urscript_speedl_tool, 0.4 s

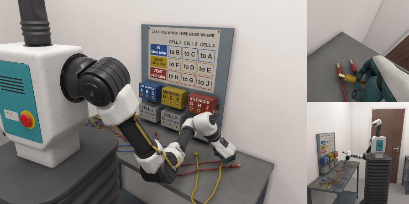R 320 597 858, 5 95 31, 85 13 -50, 0, tips 17 34 107, 19 53 109, 7 45 63, -10 43 56, -22 42 51. Base. Camera 636, 0 36 93, 100 -1 0

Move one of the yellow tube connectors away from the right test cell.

speedl(in_tool([-0.026, 0.144, -0.013, -0.33, 0.01, 0.62]), a=5)
rq_move(255)
set_thumb([0.000, 0.000, 0.000])
set_index([0.000, 0.000, 0.000])
set_middle([0.000, 0.000, 0.000])
set_ring([0.000, 0.000, 0.000])
set_little([0.000, 0.000, 0.000])
set_base([0.000, 0.000, 0.000])
